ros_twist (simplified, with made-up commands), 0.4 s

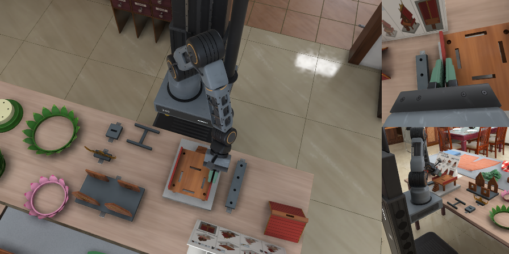R 428 238 830, 70 1 -71, 3 -100 1, 7. Base. Camera 824 280 2065, -42 -14 -90, -31 95 0

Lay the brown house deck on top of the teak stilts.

twist: {linear: {x: 0.003, y: -0.002, z: -0.017}, angular: {x: 0.00, y: 0.00, z: 0.00}}
gripper: {position: 0.000}
cmd_vel: {linear: {x: 0.000, y: 0.000}, angular: {z: 0.000}}
